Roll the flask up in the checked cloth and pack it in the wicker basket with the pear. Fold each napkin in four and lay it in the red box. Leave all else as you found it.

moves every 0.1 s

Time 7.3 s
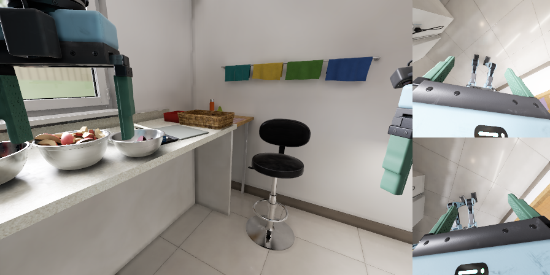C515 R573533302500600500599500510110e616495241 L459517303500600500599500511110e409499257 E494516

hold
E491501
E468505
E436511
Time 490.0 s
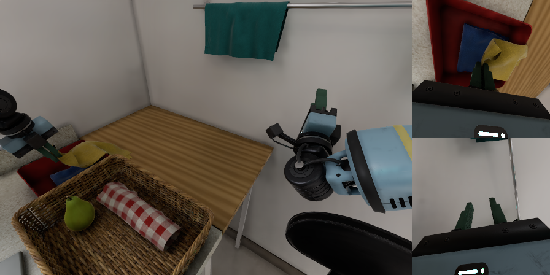C534 R569545355539462584484407466036e601522273 L382599359515597521555475579003e364562273 E510535

L497503495498500501500
hold
hold
hold
hold
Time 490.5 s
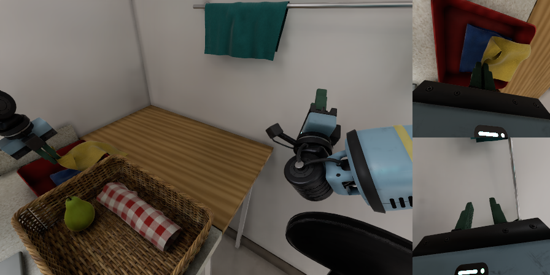C534 R569545355539462584484407466036e600522273 L381600358514597519556476580003e364562272 E510535

L499501499
L498503497
L496505494
L494506492499500501500
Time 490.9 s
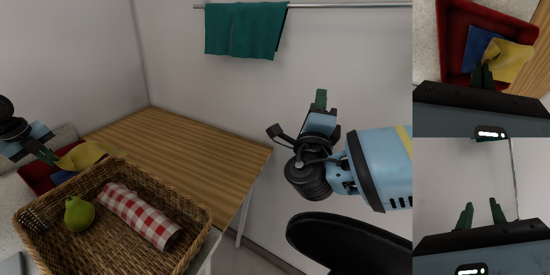C534 R569545355539462584484407466036e600522273 L380601357514597519555476580003e363561271 E510535

L494506491
L493506491498500501500
L493504491
L493502490498500501500
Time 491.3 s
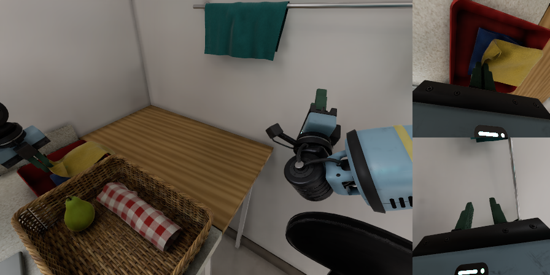C534 R569545355539462584484407466036e600522273 L377603352512598517556479580003e361560267 E510535

L493500489
L493500489499500501500
L492499490498499501500
L493499491498500501500
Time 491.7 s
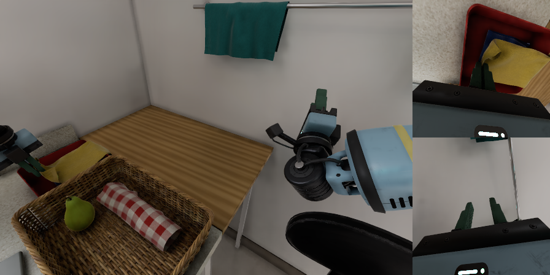C534 R569545355539462584484407466036e600522273 L374603348511598515556482581003e359558264 E510535

L494499493499500501500
L497500495
L499500498
hold
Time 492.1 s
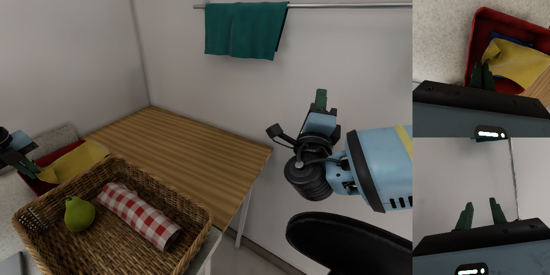C534 R569545355539462584484407466036e600522273 L372603346510598514556482581003e358557262 E510535

hold
hold
hold
hold
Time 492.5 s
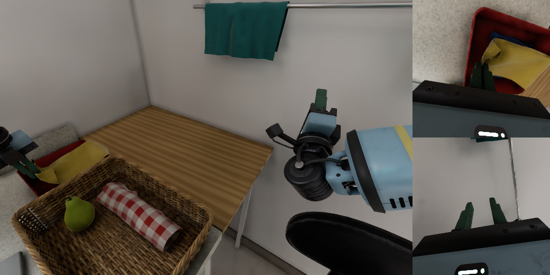C534 R569545355539462584484407466036e600522273 L372603346510598514556483581003e358557262 E510535

hold
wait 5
L499499499
L498497497
L497495496499500501500
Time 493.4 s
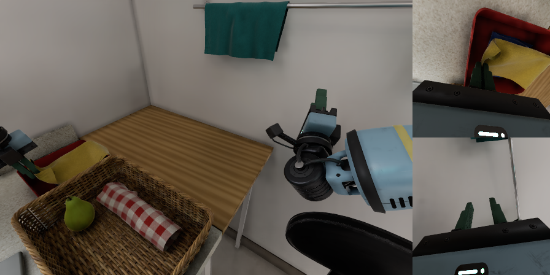C534 R569545355539462584484407466036e600522273 L372602346510598514556482581003e358557261 E510535

L497493495498500501500
L497492496498500501500
L497491496
L498491497498500501500
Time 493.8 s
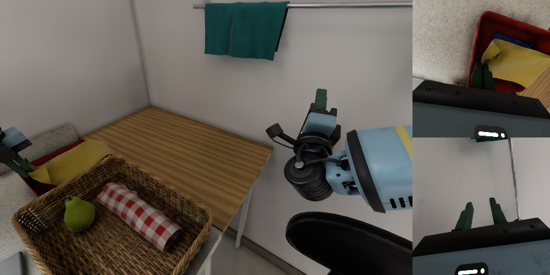C534 R569545355539462584484407466036e600522273 L371600344509599512556485581003e357556261 E510535

L499490498498500502500
L500490499498500502500
L500490499497500501500
L499491499497500501500
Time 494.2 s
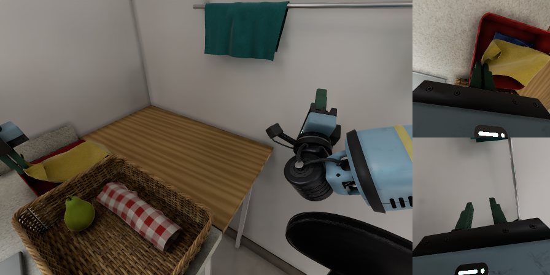C534 R569545355539462584484407466036e600522273 L370595343506599509557489582003e358556263 E510535

L499491499498500502500
L499493499498500502500
L500496500
L500498500
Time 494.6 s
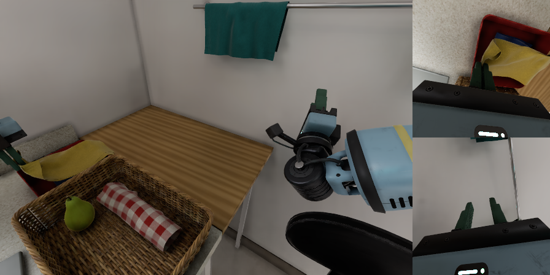C534 R569545355539462584484407466036e600522273 L370592343504600506557493582003e359556265 E510535

hold
hold
hold
hold
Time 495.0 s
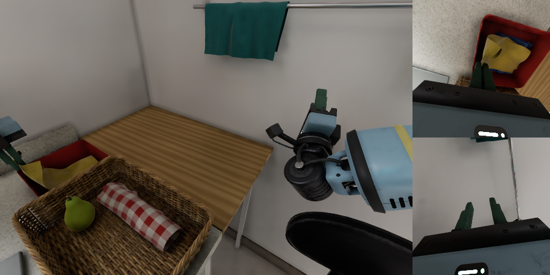C534 R569545355539462584484407466036e600522273 L370591343504600506557493582003e359556265 E510535

hold
hold
hold
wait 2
L501501502499500501500
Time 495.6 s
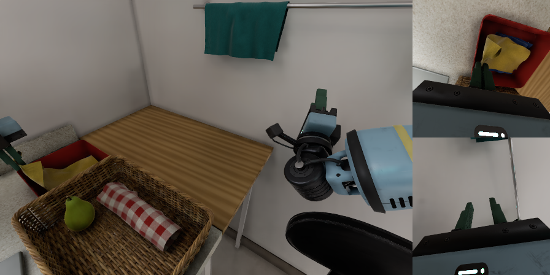C534 R569545355539462584484407466036e600522273 L370591343504600506557493582003e359556265 E510535

L502502504498500501500
L505503506498500501500
L506503508497500502500e507502513
L507504510497500502500
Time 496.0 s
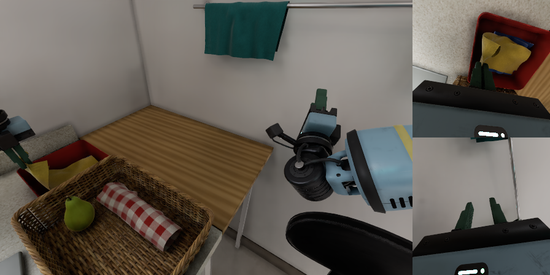C534 R569545355539462584484407466036e600522273 L372593346502600502557497582003e362558270 E510535

L508504511498500502500
L508505511
L507505511499500501500
L508505510
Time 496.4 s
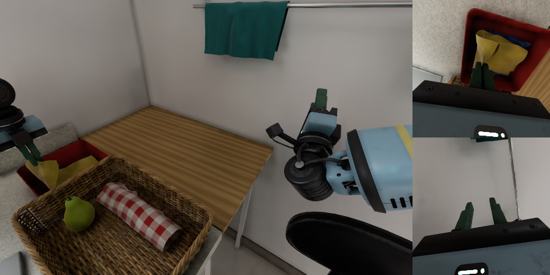C534 R569544355539462584484407466036e601522273 L375594350500600500557500582003e366559276 E510535

L508506510
L508507511501500500500
L508507511
L508507510501500499500
